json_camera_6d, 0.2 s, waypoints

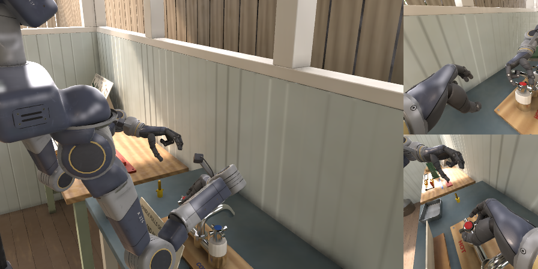R -47 202 1181, -69 61 40, 23 -34 91, 28, tips 15 17 124, 15 76 125, 6 43 74, -10 40 66, -21 39 60. L -118 65 1331, 51 86 -11, -86 51 4, 65, tips 15 -7 124, 24 -87 125, 6 -87 125, -10 -40 66, -21 -39 59. Base. Camera 740, 0 -94 -35
{"right": {"position": [-0.047, 0.202, 1.181], "rotation": [-0.689, -0.718, -0.092, 0.231, -0.338, 0.912], "gripper": 0.028, "thumb": [0.015, 0.017, 0.124], "index": [0.015, 0.076, 0.125], "middle": [0.006, 0.043, 0.074], "ring": [-0.010, 0.040, 0.066], "little": [-0.021, 0.039, 0.060]}, "left": {"position": [-0.118, 0.065, 1.331], "rotation": [-0.087, -0.075, -0.993, -0.858, 0.513, 0.036], "gripper": 0.065, "thumb": [0.015, -0.007, 0.124], "index": [0.024, -0.087, 0.125], "middle": [0.006, -0.087, 0.125], "ring": [-0.010, -0.040, 0.066], "little": [-0.021, -0.039, 0.059]}, "base": [0.000, 0.000, 0.000]}

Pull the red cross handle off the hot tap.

{"right": {"position": [-0.048, 0.209, 1.183], "rotation": [-0.690, -0.718, -0.091, 0.231, -0.338, 0.912], "gripper": 0.028, "thumb": [0.015, 0.017, 0.125], "index": [0.015, 0.077, 0.125], "middle": [0.006, 0.043, 0.074], "ring": [-0.011, 0.040, 0.066], "little": [-0.021, 0.039, 0.060]}, "left": {"position": [-0.118, 0.065, 1.331], "rotation": [-0.087, -0.074, -0.993, -0.858, 0.513, 0.037], "gripper": 0.066, "thumb": [0.015, -0.006, 0.124], "index": [0.024, -0.087, 0.125], "middle": [0.006, -0.087, 0.125], "ring": [-0.010, -0.040, 0.066], "little": [-0.021, -0.039, 0.060]}, "base": [0.000, 0.000, 0.000]}
